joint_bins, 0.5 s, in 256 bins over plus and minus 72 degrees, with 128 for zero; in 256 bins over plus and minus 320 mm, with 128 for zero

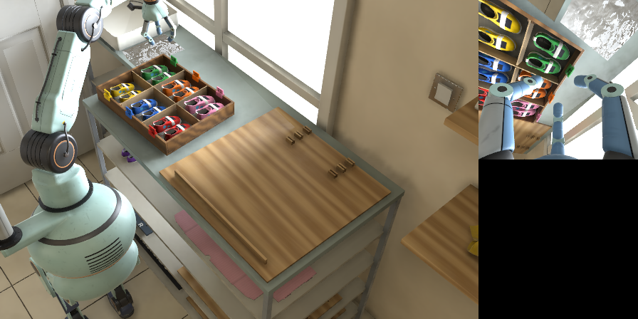R joints 66 37 55 6 80 20, 251 -574 1011, -3 -9 -100, 6 -99 9, 57, tips 0 -37 147, 32 19 146, -31 18 147. Torso joints 165. Base. Camera -1265 309 2144, 54 -45 -71, -63 -77 1

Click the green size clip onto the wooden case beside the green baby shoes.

125 110 155 128 119 130 106 128 128 128 128 128 128 128 128 128 128 128 128 128
